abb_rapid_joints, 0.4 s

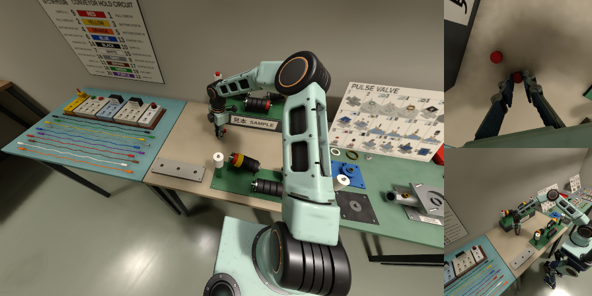R joints -4 58 43 82 -44 57 105, 533 285 24, 0 -1 -100, -74 -67 0, 21. Torso joints 380. Base. Camera -8 151 657, 58 13 -80, 21 -98 0
MoveAbsJ [-3.6,58.0,42.7,82.4,-43.7,57.1,104.8], vmax, fine, tool0;
g_MoveTo 20.8;
Set_torso [380.1];
Set_base [0.0,0.0,0.0];

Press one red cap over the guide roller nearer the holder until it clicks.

MoveAbsJ [-2.7,56.0,43.9,83.2,-43.0,58.5,104.6], vmax, fine, tool0;
g_MoveTo 0.0;
Set_base [0.0,0.2,0.0];
